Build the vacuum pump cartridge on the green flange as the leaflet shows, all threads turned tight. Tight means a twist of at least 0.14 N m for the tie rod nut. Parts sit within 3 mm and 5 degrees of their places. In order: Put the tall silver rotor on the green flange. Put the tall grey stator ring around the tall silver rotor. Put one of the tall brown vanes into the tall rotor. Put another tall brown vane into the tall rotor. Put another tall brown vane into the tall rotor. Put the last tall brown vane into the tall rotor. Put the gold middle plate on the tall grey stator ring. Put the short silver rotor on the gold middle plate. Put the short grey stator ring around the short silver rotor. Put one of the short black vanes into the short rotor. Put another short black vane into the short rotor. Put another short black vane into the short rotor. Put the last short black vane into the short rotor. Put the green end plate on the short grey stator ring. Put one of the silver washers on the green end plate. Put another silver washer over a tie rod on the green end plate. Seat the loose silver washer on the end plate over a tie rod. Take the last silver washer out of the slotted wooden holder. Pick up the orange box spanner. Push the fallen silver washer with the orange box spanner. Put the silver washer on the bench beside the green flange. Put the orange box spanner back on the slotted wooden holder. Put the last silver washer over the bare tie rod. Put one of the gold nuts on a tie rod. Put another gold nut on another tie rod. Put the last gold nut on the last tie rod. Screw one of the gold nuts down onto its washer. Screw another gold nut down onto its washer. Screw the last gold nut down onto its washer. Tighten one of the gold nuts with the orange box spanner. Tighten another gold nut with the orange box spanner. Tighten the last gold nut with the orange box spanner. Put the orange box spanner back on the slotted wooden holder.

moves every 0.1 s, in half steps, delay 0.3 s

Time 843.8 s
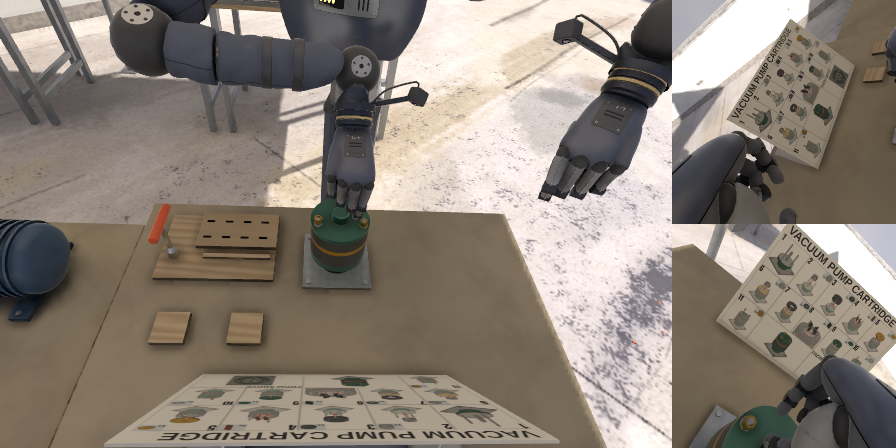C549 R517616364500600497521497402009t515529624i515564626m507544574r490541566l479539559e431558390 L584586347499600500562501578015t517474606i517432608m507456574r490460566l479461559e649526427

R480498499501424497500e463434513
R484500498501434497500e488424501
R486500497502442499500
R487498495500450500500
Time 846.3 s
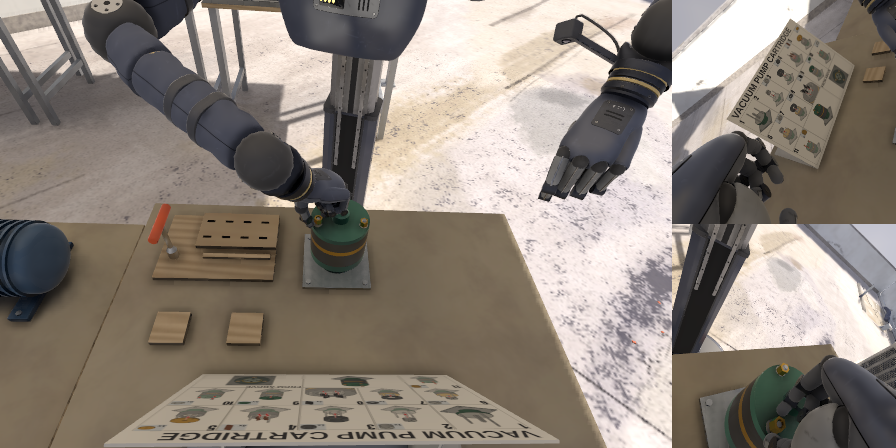C549 R502623364502600502572497569009t515529624i515564626m507544574r490541566l479539559e428560392 L584586347499600500562501578015t517474606i517432608m507456574r490460566l479461559e649525427

R500500500500524500500t499501500i500497499
R498500501500546500500t500506498i501491497r500500499
R498500501500572500500t501512496i502485495m500500497r500500497l500500497e440490529
R497500499500592500500t502517494i503481493l501500497
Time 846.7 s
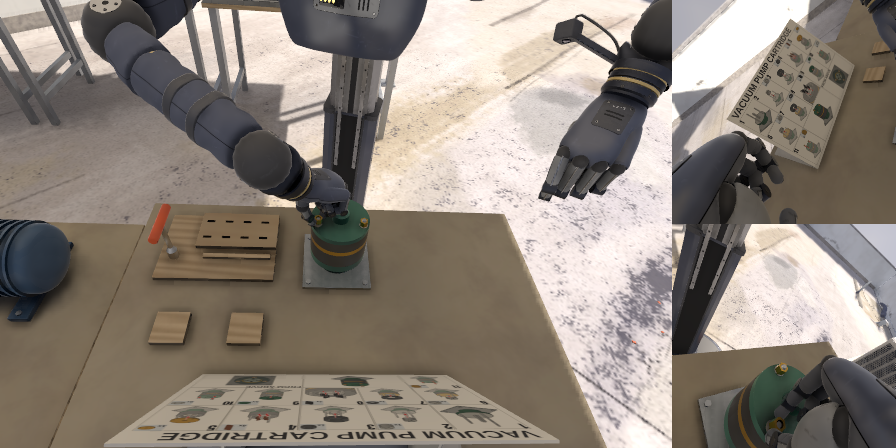C549 R502623363502600502579497561002t515534625i516560626m507544574r490541566l479539559e425560394 L584586347499600500562501578015t517474606i517432608m507456574r490460566l479461559e649525427

R497498499499588498500i503482493m500500497r500500497e443460527
R499500498499572498500m500500497r500500497l501501498
R499500498500562500500m500500497l501500498
R497500499500558500500m500500497r500500497l500500498e481472508
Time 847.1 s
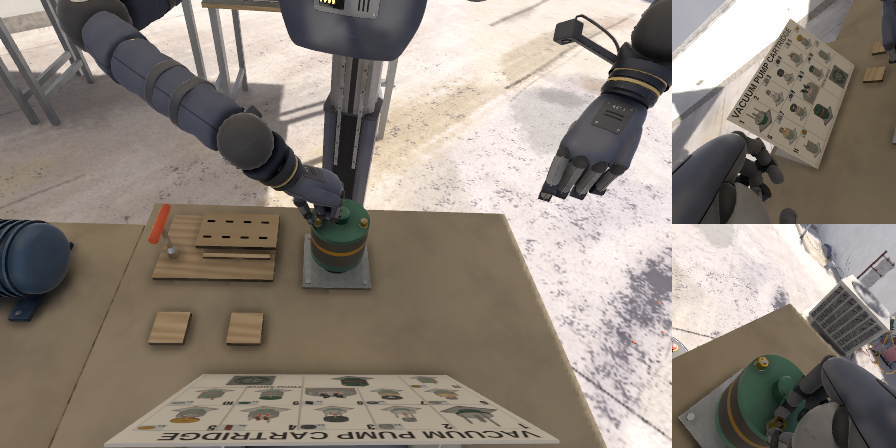C549 R502623364503600500600497506000t515536624i516558626m507544571r490541563l479539557e412555400 L584586347499600499562501578015t517474606i517432608m507456574r490460566l479461559e649526427

R498500501500558500500m500500497l500500498e481516518
R498500501500562500500m500500497r500501497l500500498e485558527
R497500499500564500500
R499500498500568500500t503515494m500500497r500501498l500501498
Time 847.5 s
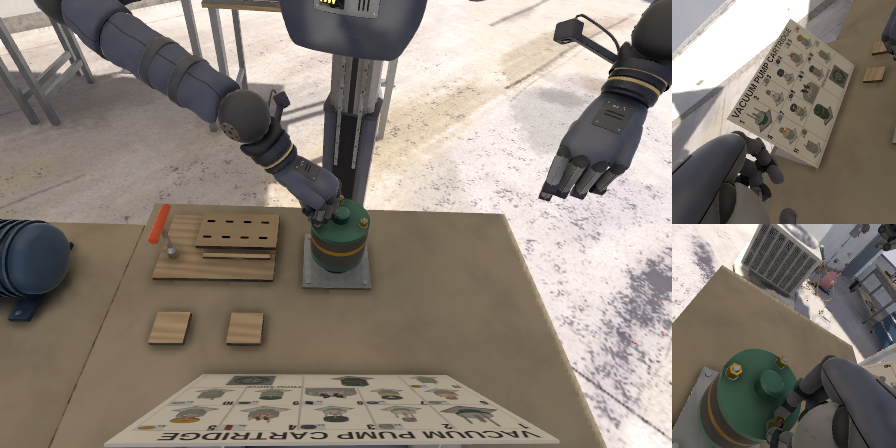C549 R502623364503600499594497467000t515536624i516558626m507544568r490540560l479540554e408552402 L584586347499600500562501578015t517474606i517432608m507456574r490460566l479461559e649526427

R499500498498584501500
R500500500498600501500
R500500500498610501500m500501499r499501499l500501499e571570483
R500500500500614500500
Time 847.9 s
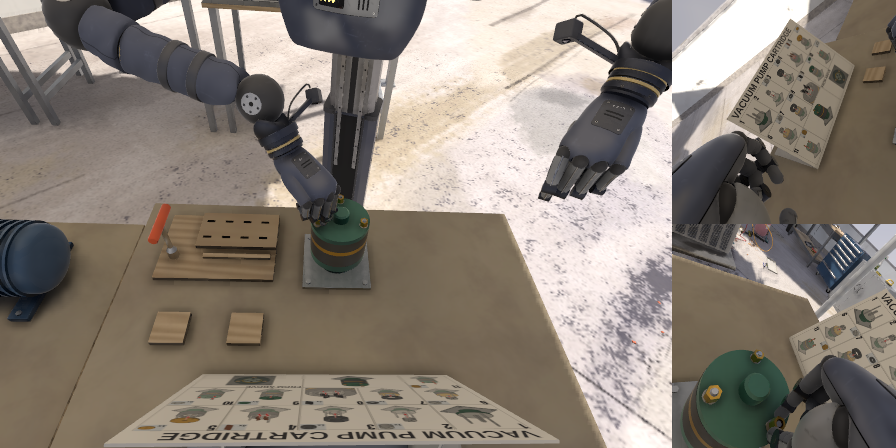C549 R502623364502600499566497425000t516536624i516558626m507544564r490541557l479540552e409566406 L584586347499600500562501578015t517474606i517432608m507456574r490460566l479461559e649525427

R500500500501616502500e607560473
R500498500499612503500
R501500502499594503500e593504466
R502500503501576502500e564424435
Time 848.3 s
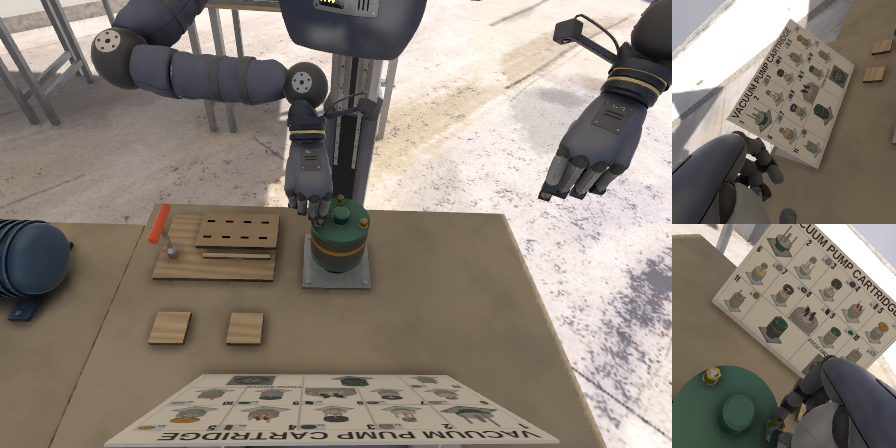C549 R502623363501600497479498402001t516535624i516557625m507545563r490542556l478542551e427581402 L584586347499600499562501578015t517474606i517432608m507456574r490460566l479461559e649525426

R501498502501552502500e541410439
R498498501501524502500
hold
hold
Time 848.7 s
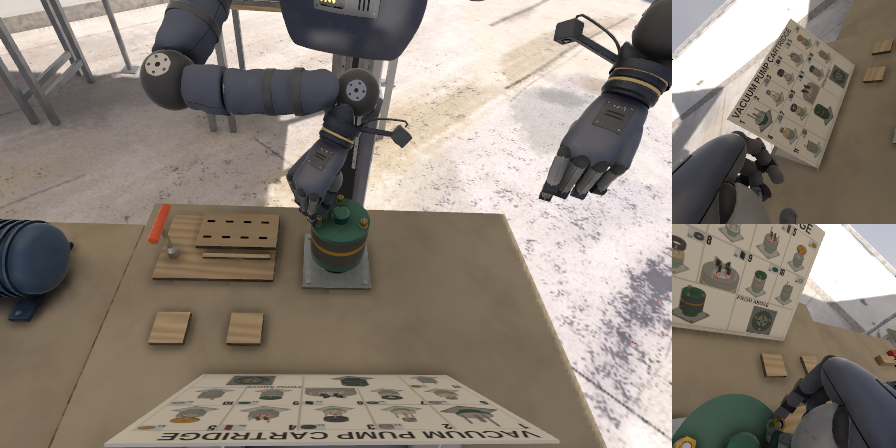C549 R502623363499600497431497428001t516535624i516557625m507545563r490542556l478542551e442573393 L584586346499600499562501578015t517474606i517432608m507456574r490460566l479461559e649525427

hold
hold
R501498502500498500500t500512496i502488495e501486494
R501498502500494500500t500504499i501496499e498474489
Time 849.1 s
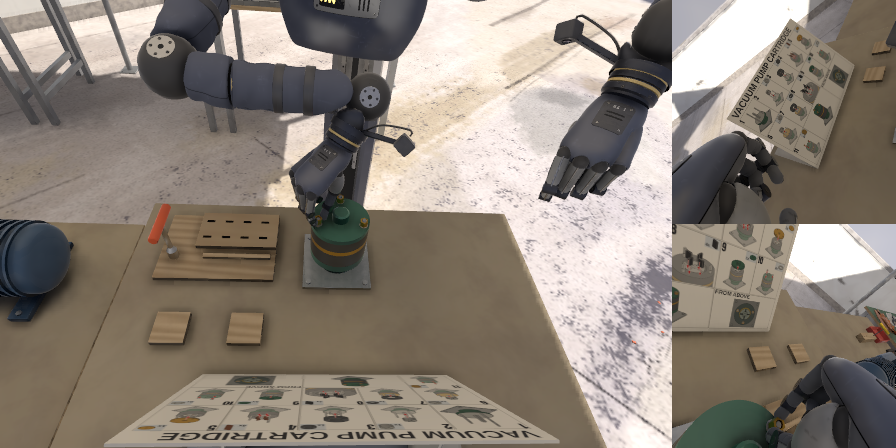C549 R502623363498600497427497432001t516535624i516557625m507545563r490542556l478542551e442572392 L584586346499600500562501578015t517474606i517432608m507456574r490460566l479461559e649525427

R500498500500478500500t500499500i500501500e485464488
R498498501500458500500t500498500i500502500
R498500501500430500500t500497500i499503500
R497500499502408499500t500497500
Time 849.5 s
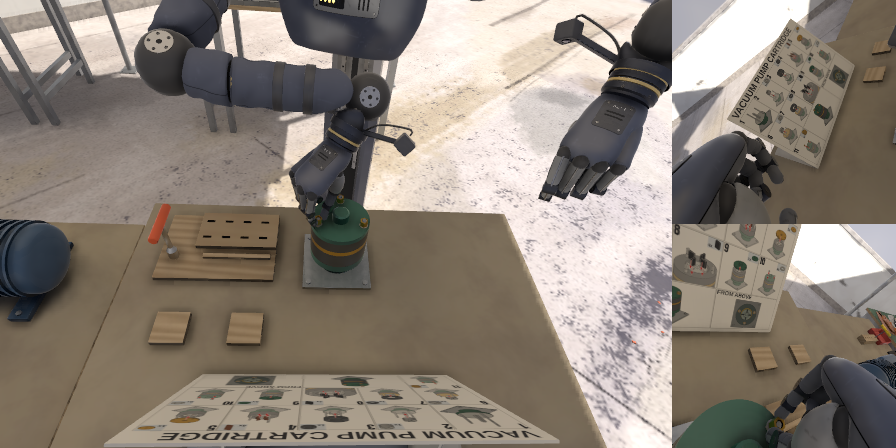C549 R503623363498600497430497429002t516535624i516559626m507545563r490542556l478542551e441567390 L584586346499600500562501578015t517474606i517432608m507456574r490460566l479461559e649526427

R497498499502398499500t500498500
R498498501500396500500t500500499i500501500m500500501r500500501l500500501
R498500501500396500500t499500500i500501500m500501503r500498503l500499501e424446530
R500500500500398500500m500499506r500498506l501498505e438436525
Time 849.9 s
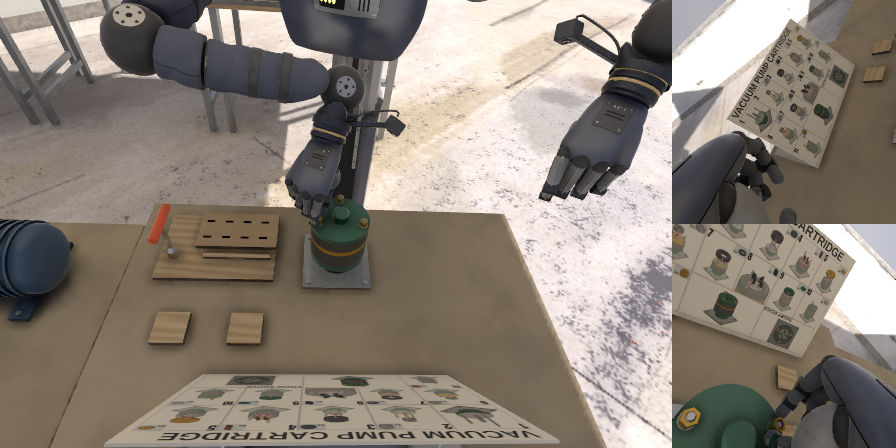C549 R502623363500600497489497401008t516531624i515562626m507545563r490542556l478542551e426558393 L584586347499600499562501578015t517474606i517432608m507456574r490460566l479461559e649526427

R500500500502398499500i500501500m500497506r500499504l501499503e460422515
R500500500502402499500m499499506r500500503l500499502e494404499 Le500498500
R499496496501432497500m499500505r500500502l501498503
R499496496499464496500m500500502
